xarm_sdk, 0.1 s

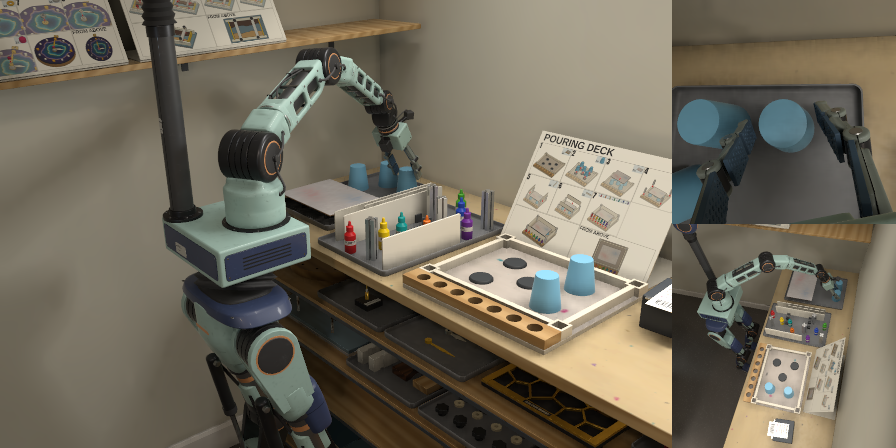R 753 327 934, 49 14 -86, 26 -97 -1, 70. Base. Camera -719 -1345 1647, 54 76 -37, 80 -59 -4
arm.set_servo_cartesian([753.0, 327.4, 934.5, -179.6, -30.3, 15.0])
arm.set_gripper_position(434)
base.move(0.0, 0.0, 0.0)

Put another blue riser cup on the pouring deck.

arm.set_servo_cartesian([752.9, 327.2, 934.5, -179.6, -30.4, 14.9])
arm.set_gripper_position(298)
base.move(-0.2, 0.0, 0.0)
